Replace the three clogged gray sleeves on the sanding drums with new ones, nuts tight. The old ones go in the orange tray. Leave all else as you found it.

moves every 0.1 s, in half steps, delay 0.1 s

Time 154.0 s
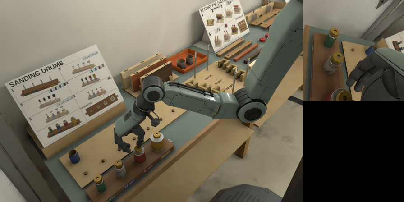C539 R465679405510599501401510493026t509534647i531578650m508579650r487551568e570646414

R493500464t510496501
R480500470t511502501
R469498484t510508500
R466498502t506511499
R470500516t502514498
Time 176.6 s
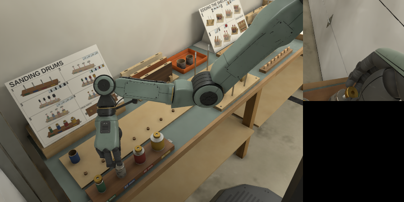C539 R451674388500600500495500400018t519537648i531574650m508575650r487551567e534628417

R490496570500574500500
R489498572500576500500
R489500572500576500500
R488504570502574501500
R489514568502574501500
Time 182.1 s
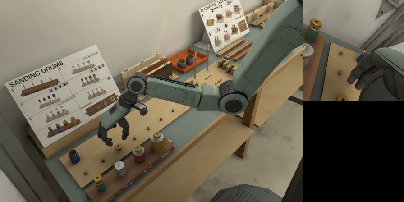C539 R446682420499600500405499470040t520527648i531585650m508585650r487550574e557641421

R519468388500502500500r500499503
R521492383500504500500
R520518399r500500501
R514534425
R507542460497500501500
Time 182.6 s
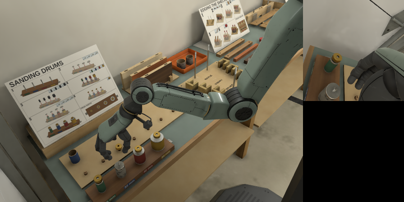C539 R450674395498600500404498473039t520527648i531585650m508585650r487548579e562643412

R504540489
R502524501
R500508500
hold
hold
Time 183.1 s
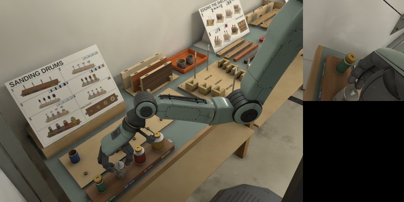C539 R452683387498600499404498473039t520527648i531585650m508586650r487549580e564644410

Rt500501500i500498500m500499500
R499498502t500504500i500495500m500496500
hold
R500498500500502500500t500503500i500495500m501496500
R500500500t500503500i500495500m501496500
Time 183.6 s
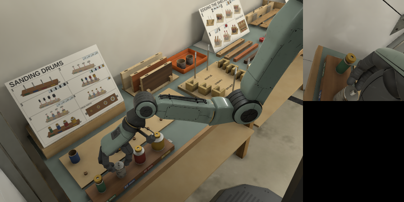C539 R452683387498600499404497473032t520530648i531581650m508582650r487549580e564644411

Rt500498500i499500500m500496500
Rt499500500i500499500m499500500
Rt500506499i499496499m500499499r500500499
Rt501512498i499494499m500497499r500500496
Rt501509498i499496499
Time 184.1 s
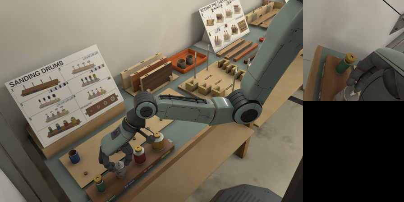C539 R452683387498600499404497474030t519530648i531579650m508580649r487549579e564644410

R500496500t501509498i500495499m500496499r500500496
R500492500500498500500t501509498i500494498r500500497
R500486500t501510498i499493498m500495498r500500497
R500484500r500501497
R500490500r500501497
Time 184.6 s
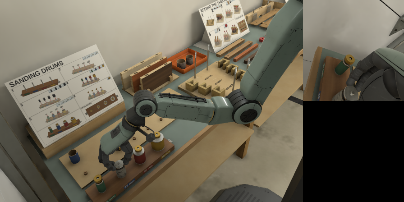C539 R452680387497600499404497473028t520531648i531578650m508579649r487549573e564644410

R500496500
Rr500501497
hold
R500498500
R500484500r500501498
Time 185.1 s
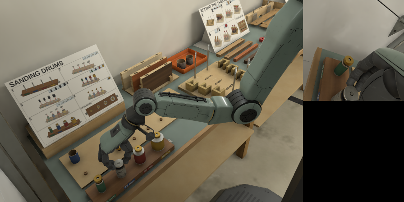C539 R452680387498600499404497473028t520531648i531578650m508579649r487550569e564644410

R497468503
R476462524
R452466545501498498500
R429480565t501511498
R418498572500496500500t501512498m500495499
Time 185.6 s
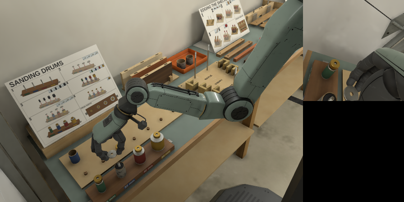C539 R446672392498600500404498472028t520531648i531578650m508579649r487551567e557641412

R429526565t501514497i499492498m500494498
R446550550499498502500t501515496
R472560527
R493558508
R502554501
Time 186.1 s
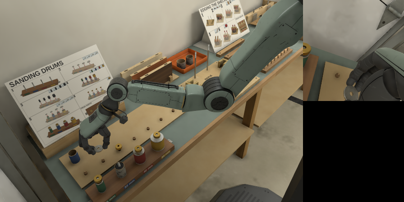C539 R430682407499600499405498470027t520532648i531578650m508579649r487551567e543634417

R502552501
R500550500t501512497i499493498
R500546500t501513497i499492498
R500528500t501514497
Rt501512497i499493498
